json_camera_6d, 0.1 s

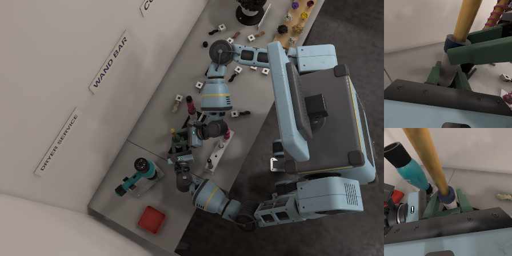R -64 46 1653, -81 21 55, -2 -95 32, 41. L -65 59 1710, -15 -83 54, 98 -20 -4, 33. Base. Camera 1719, -9 -31 -95
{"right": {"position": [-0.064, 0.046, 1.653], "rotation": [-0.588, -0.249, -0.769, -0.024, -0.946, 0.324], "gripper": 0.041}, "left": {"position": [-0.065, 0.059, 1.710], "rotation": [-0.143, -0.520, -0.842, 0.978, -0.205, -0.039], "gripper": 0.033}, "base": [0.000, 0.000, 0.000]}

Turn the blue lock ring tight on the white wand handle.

{"right": {"position": [-0.089, 0.046, 1.656], "rotation": [-0.589, -0.250, -0.769, -0.019, -0.946, 0.323], "gripper": 0.040}, "left": {"position": [-0.065, 0.060, 1.710], "rotation": [-0.145, -0.517, -0.844, 0.978, -0.204, -0.043], "gripper": 0.023}, "base": [0.000, 0.000, 0.000]}
